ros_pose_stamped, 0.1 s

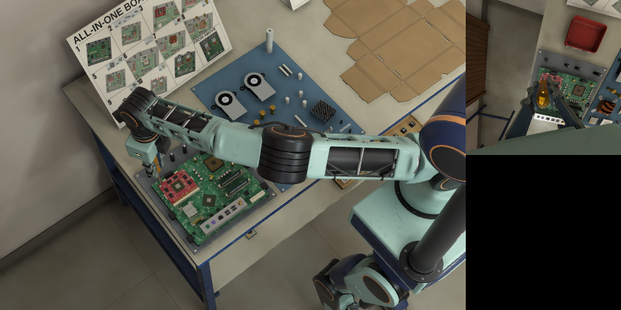R 503 426 138, 2 0 -100, 51 -86 1, 18. Base. Camera -185 678 1521, 38 -27 -88, -61 -80 -2
pose: {position: {x: 0.5027, y: 0.4264, z: 0.1376}, orientation: {x: 0.965, y: 0.264, z: 0.010, w: 0.005}}
gripper: {position: 0.0183}
base: {forward: 0.0000, left: 0.0000, turn_left: 0.000}

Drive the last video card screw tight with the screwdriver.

pose: {position: {x: 0.5012, y: 0.4281, z: 0.1446}, orientation: {x: 0.935, y: 0.355, z: 0.006, w: -0.001}}
gripper: {position: 0.0000}
base: {forward: 0.0000, left: 0.0001, turn_left: 0.000}
